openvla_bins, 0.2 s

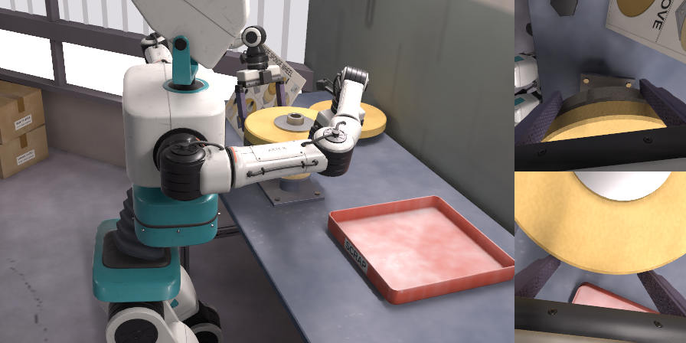R 183 -29 1683, -20 74 64, 81 -24 53, 128. L 21 -145 1880, 12 96 25, 81 -24 54, 128. Base. Camera 913, 4 -88 -47

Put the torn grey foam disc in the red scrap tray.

129 117 123 128 128 128 255 128 118 122 128 128 128 255 128 128 128
